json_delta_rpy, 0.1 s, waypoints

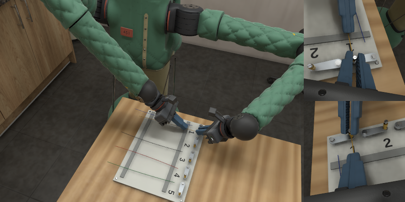R 585 311 835, 10 76 -64, 99 -14 0, 0. L 596 376 838, -35 -62 -71, -87 49 1, 8. Base. Camera 1289 333 1679, -68 -15 -71, -22 98 1

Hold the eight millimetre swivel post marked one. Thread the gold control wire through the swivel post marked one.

{"right": {"position": {"x": 2.5, "y": 19.1, "z": -0.2}, "rotation": {"roll": -0.1, "pitch": -0.4, "yaw": -0.3}}, "left": {"position": {"x": 0.9, "y": 0.1, "z": 0.2}, "rotation": {"roll": 0.3, "pitch": -0.4, "yaw": 0.3}, "grip": 0.00}, "base": {"forward": -0.3, "left": 0.0, "turn_left": 0.0}}
